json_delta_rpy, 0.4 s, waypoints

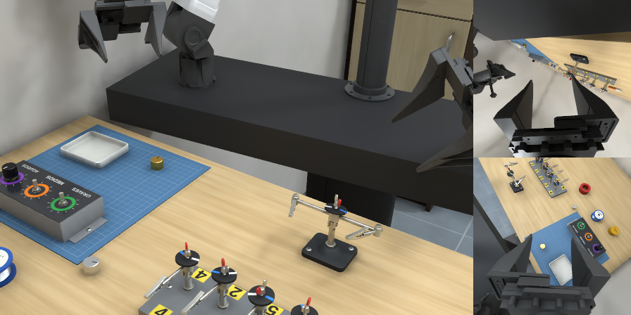R 280 -271 194, 49 51 -70, 75 -66 4, 75. L 210 122 114, 47 -76 -44, 56 65 -51, 75. Camera 891 211 478, -76 -39 -52, -46 89 0

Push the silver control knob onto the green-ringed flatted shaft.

{"right": {"position": {"x": 7.8, "y": 0.8, "z": -4.1}, "rotation": {"roll": -2.1, "pitch": -0.2, "yaw": 2.6}, "grip": 0.56}}
